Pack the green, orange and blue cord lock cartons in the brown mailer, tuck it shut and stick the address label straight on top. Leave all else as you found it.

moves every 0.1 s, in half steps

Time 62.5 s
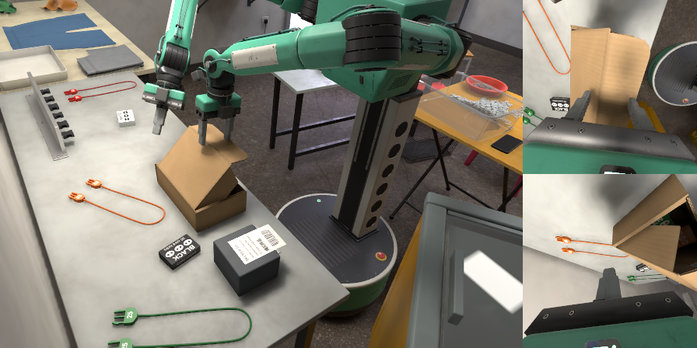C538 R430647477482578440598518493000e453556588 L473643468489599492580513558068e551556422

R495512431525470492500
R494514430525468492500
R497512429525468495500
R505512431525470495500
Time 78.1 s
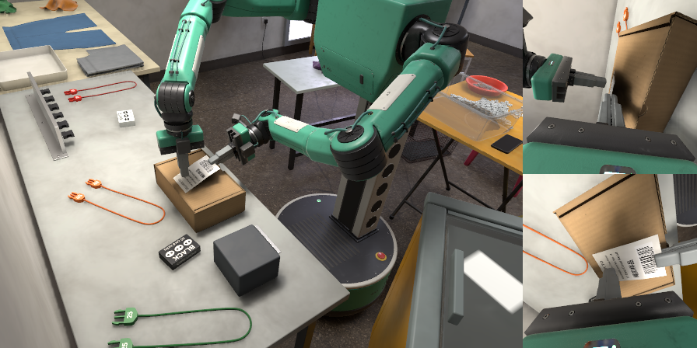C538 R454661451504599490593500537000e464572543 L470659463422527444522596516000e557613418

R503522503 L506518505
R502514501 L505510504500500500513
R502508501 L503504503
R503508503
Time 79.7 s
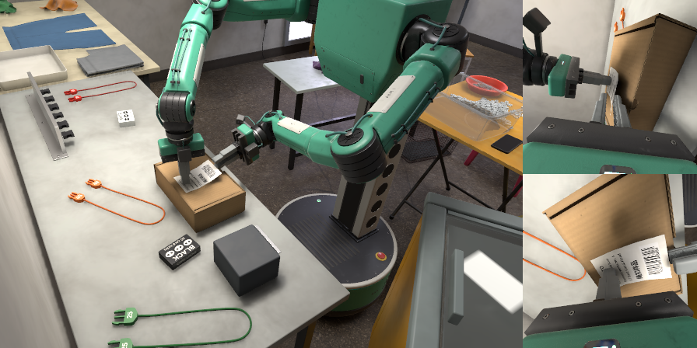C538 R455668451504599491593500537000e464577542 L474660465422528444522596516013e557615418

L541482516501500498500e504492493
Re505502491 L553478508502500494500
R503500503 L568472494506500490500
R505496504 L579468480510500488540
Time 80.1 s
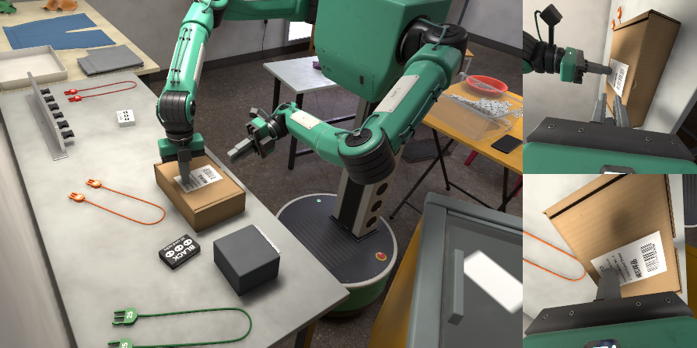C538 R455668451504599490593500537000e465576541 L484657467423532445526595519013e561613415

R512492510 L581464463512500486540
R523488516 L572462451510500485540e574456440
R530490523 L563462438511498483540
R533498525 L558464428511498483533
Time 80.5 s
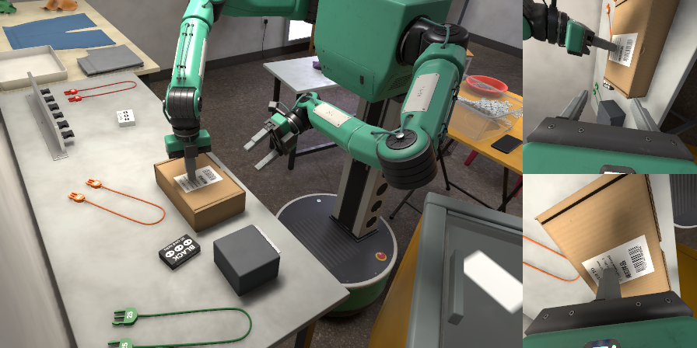C538 R459667454504599490593500537000e463573544 L500648455428546449537589527088e576605403

R526508522 L554466426511500483500
R515510513 L550466427510500485500e605444455
R508508506 L539472444509500489500e585452470
R505506504 L528480463506500492500
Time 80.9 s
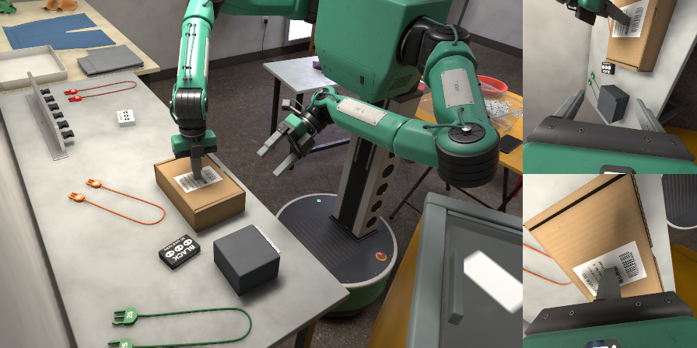C538 R462668456504599490593500537000e462572546 L510642441432556452546583533090e597595393

R503506505 L514490483
R503506505
hold
hold
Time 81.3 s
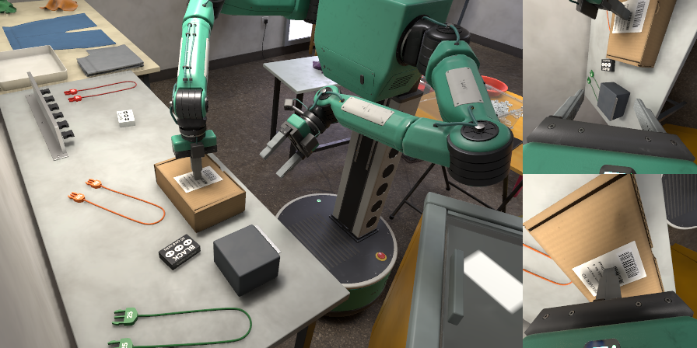C538 R462668456504599490593500537000e462572546 L511642439433557453547582534090e602593392

R505500504 L500498503
R508496506
R514490512
R520486517
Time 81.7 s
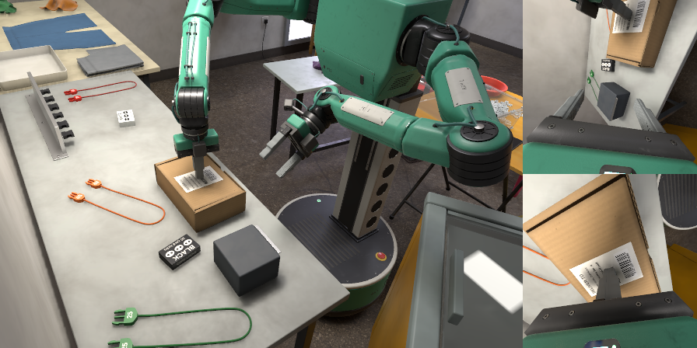C538 R464667458504599490593500537000e462571546 L511642439433557453547582534090e602593392

R528490523e498482509
R532498527
R526506522
R517510514
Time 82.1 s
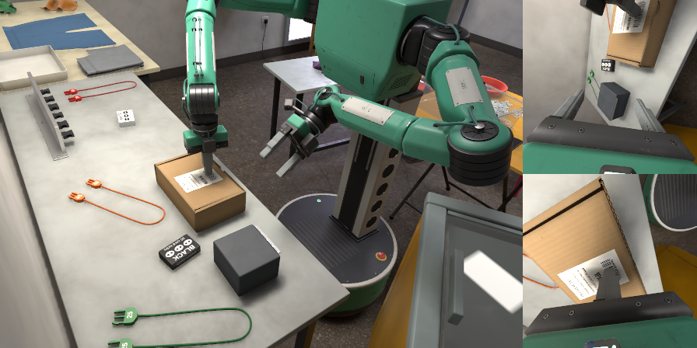C538 R469667462504599490593500537000e461567549 L511642439433557453547582534090e602593392

R509512508
R503508505
hold
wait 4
L499498504
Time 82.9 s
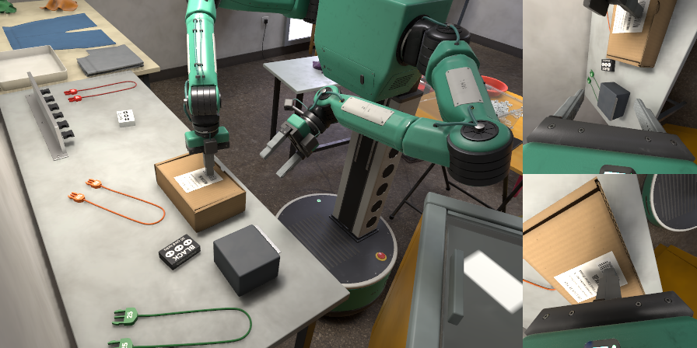C538 R470669462504599490593500537000e461568549 L511642439433557453547582534090e602593392

hold
hold
hold
R502494504
R500480506500500500540
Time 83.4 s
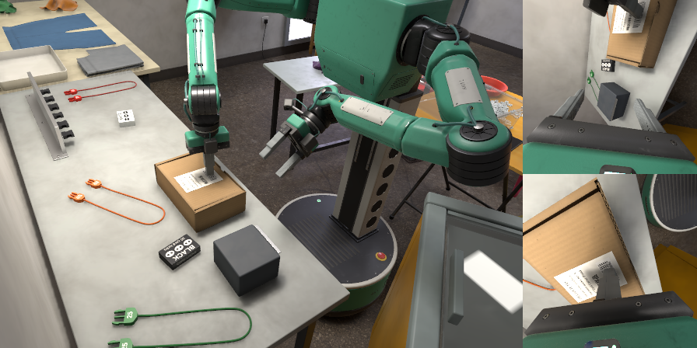C538 R470668463504599490593500537000e461568549 L511642440433557453547582534090e601593392

R494460513500500500540
R485444527500500500540e494466526
R472438549500500500540e486460551
R460436566500500500540e481462570
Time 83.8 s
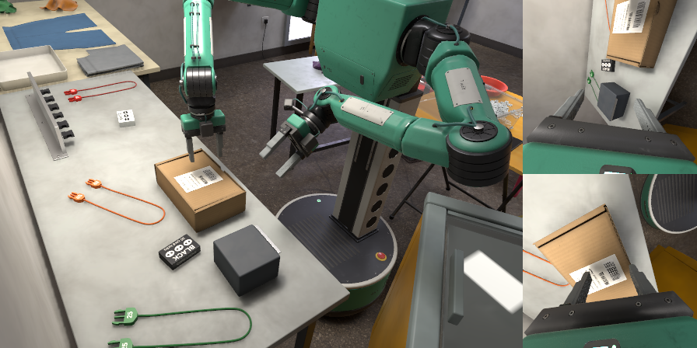C538 R466657469504599490593500537079e459560556 L511642440433557453547582534090e601593392

R451438577500500500540e479468581
R451440577500500500522e483470582
R453442578e487472583
R457444573e491476579
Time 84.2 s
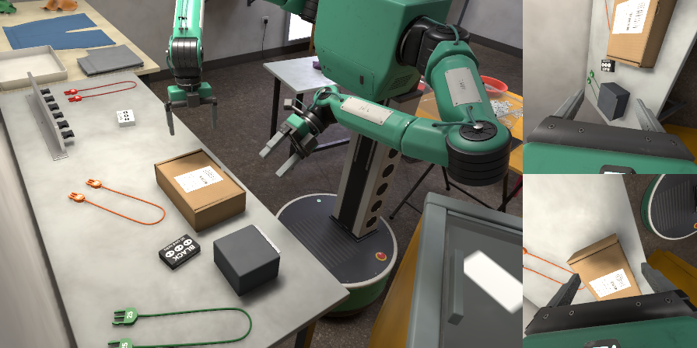C538 R455645485503599490593501537110e456553574 L511642440433557453547582534090e601593392

R466456560e495482561
R477470540e498490540
R489484522e499498517
Re499502504
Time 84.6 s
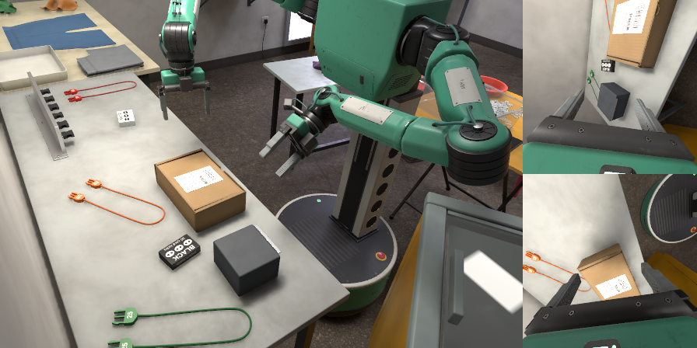C538 R451639492504599490593500537110e455550584 L510642440433557453547582534090e601593392

hold
hold
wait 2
R500500500
hold
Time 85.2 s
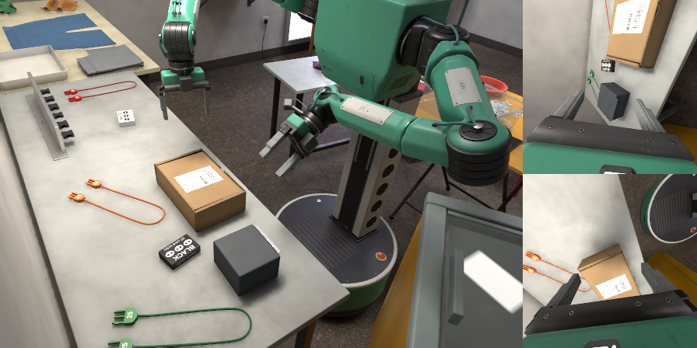C538 R451639492504599491593500537110e455550584 L510642440433557453547582534090e601593392

hold
hold
hold
hold
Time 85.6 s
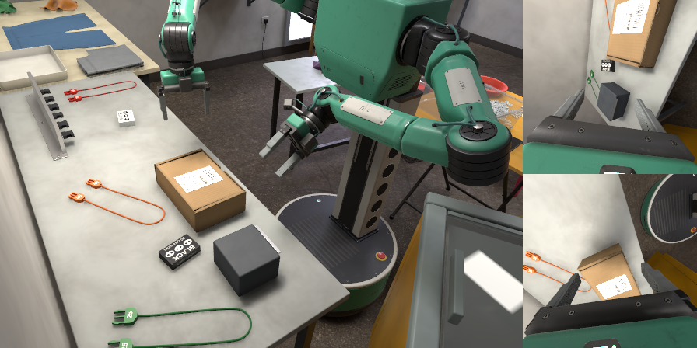C538 R451640492504599491593500537110e455550584 L510642440433557453547582534090e601593392

hold
hold
hold
hold
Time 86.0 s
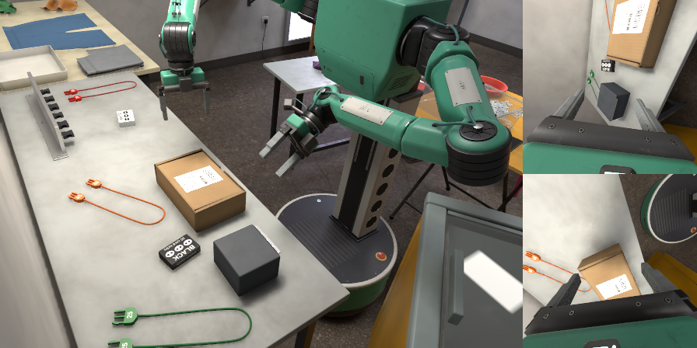C538 R451640492504599491593500537110e455550584 L510642440433557453547582534090e601593392

done
